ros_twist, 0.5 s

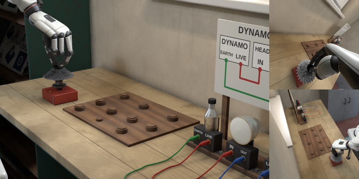R 468 296 155, 0 3 -100, 71 -71 -2, 10, tips 20 51 176, 34 83 178, 8 82 178, -14 57 94, -31 55 85. Camera 16 -1311 581, 41 86 -31, 90 -43 -1

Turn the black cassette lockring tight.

twist: {linear: {x: -0.006, y: 0.005, z: 0.003}, angular: {x: -0.02, y: 0.01, z: -1.73}}
gripper: {position: 0.015}
thumb: {thumb_x: 0.002, thumb_y: -0.002, thumb_z: 0.002}
index: {index_x: 0.000, index_y: 0.000, index_z: 0.000}
middle: {middle_x: 0.002, middle_y: 0.001, middle_z: 0.000}
ring: {ring_x: 0.000, ring_y: 0.000, ring_z: 0.000}
little: {little_x: 0.000, little_y: 0.000, little_z: 0.000}
